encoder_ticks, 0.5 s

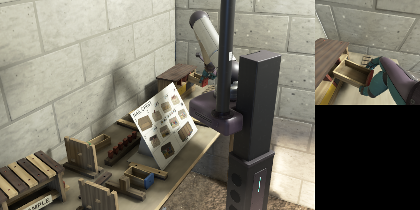R joints 13 60 -26 91 -25 -14 93, 612 -330 143, 47 14 -87, 28 -96 0, 54, tips 16 12 124, 24 81 125, 7 81 125, -10 43 56, -22 42 51. Torso joints 823. Base. Camera -926 1011 930, 76 -49 -43, -55 -83 -3
2199,2733,1753,3083,1764,1884,3107,54,16,12,124,24,81,125,7,81,125,-10,43,56,-22,42,51,823,0,0,2048

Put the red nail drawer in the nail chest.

2169,2744,1741,3063,1784,1919,3108,39,16,24,123,23,74,125,6,76,124,-10,43,56,-21,41,52,823,0,0,2048
